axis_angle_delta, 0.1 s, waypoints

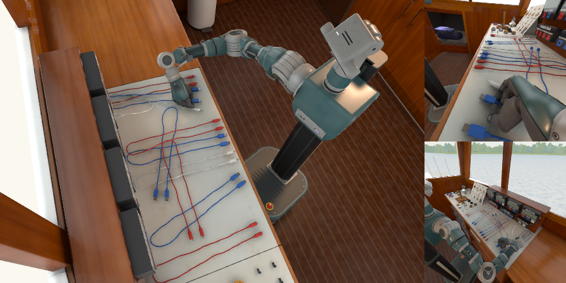R 278 -435 817, -40 33 -85, 59 81 4, 5, tips 18 32 106, 18 61 108, 6 43 74, -10 40 66, -21 39 60. Base. Camera 810 165 1985, -36 -30 -89, -75 65 8

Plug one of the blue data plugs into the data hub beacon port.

position: -0.2 0.1 -0.1; rotation: 0.75 -0.12 0.65 0.5; gripper: 0.0; thumb: 0.1 0.7 -0.3; index: 0.2 -0.9 -0.5; middle: 0.0 0.0 -0.3; ring: 0.0 0.0 -0.3; little: 0.0 0.0 -0.3
base: 0.0 0.0 0.0
